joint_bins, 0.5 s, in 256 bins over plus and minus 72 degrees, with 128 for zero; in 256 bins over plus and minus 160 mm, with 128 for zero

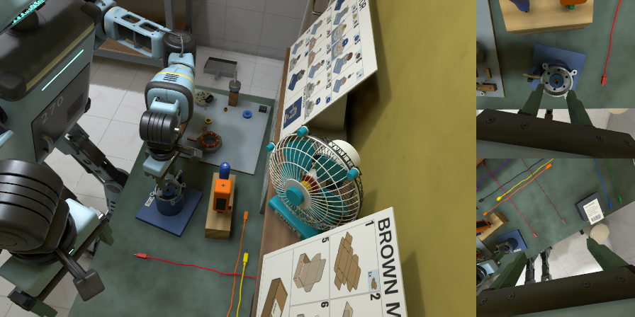R joints 150 52 -103 69 -74 116 -153, 499 -439 424, 0 0 -100, -16 -99 0, 110. L joints 109 -4 -84 76 86 -95 75, 461 -99 162, 1 0 -100, -9 -100 0, 42. Torso joints 454. Base. Camera 728 -528 943, -11 58 -81, 95 30 9

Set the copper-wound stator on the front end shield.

128 128 128 128 128 128 128 255 129 155 131 152 131 124 116 108 128 128 128 128
